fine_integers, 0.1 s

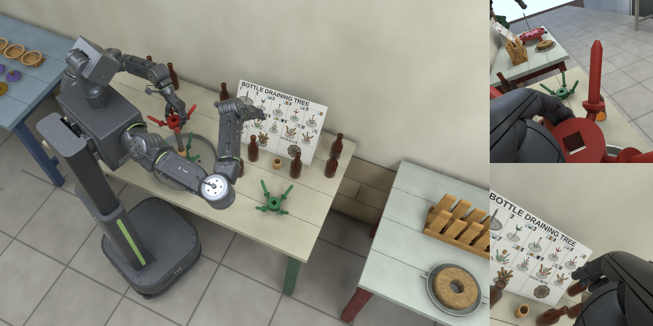R 440 -330 436, 0 0 -100, 100 0 0, 81, tips 13 -10 103, 18 89 104, 3 90 105, -11 90 102, -24 88 86. L 300 -37 319, -40 -14 -91, -33 94 0, 52, tips 12 -7 105, 20 -71 105, 5 -72 105, -9 -35 47, -18 -35 43. Base. Camera -283 -1038 1727, 38 39 -84, 70 -72 -1
43989,-33025,43578,-22204,-22190,18,8060,1253,-1036,10329,1775,8899,10427,330,8962,10528,-1055,8990,10218,-2367,8784,8576,30018,-3660,31921,4487,-26729,1049,5213,1236,-665,10469,2020,-7093,10528,540,-7183,10509,-856,-3499,4694,-1845,-3518,4304,0,0,0

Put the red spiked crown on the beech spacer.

43985,-33024,43583,-22213,-22199,7,8060,1252,-1034,10329,1776,8898,10428,330,8961,10528,-1056,8989,10218,-2367,8783,8577,30026,-3679,31479,4647,-26829,943,3736,1568,-4320,9585,1723,-5293,10328,498,-5287,10028,-864,-3511,4667,-1814,-3523,4315,6,0,1
